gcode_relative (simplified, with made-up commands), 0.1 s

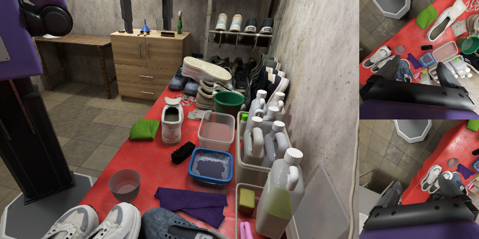R 424 9 447, 0 0 -100, 0 100 0, 94. L 395 436 433, 0 0 -100, 0 100 0, 94. Camera 908 212 510, -71 45 -54, 52 85 2

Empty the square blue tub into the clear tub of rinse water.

T2 G91 G1 X4.6 Y2.3 Z-17.5 A0.7 B-0.4 C-1.5 S84.0
